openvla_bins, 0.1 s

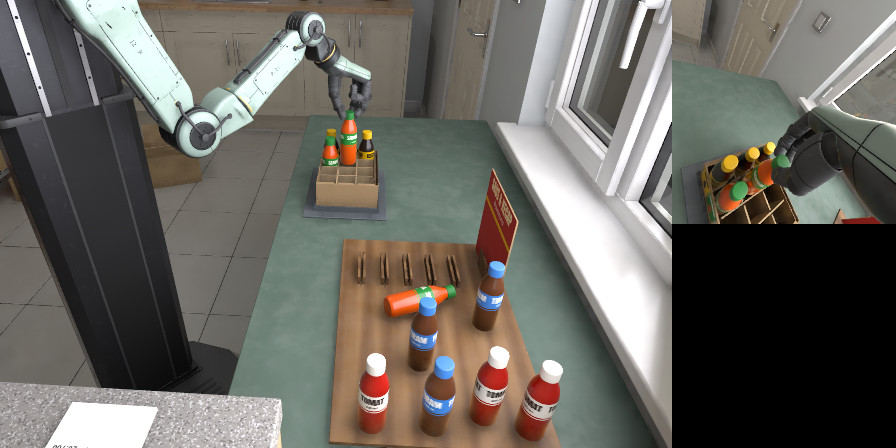R 33 -295 1265, 3 82 58, 84 -34 42, 16, tips 20 38 148, 31 73 150, 8 74 149, -13 52 68. Base. Camera 1467, 1 -83 -55

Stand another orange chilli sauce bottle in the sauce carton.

128 135 132 128 128 128 3 128 128 128 128 128 128 128 128 128 128 128 128 128 128 128
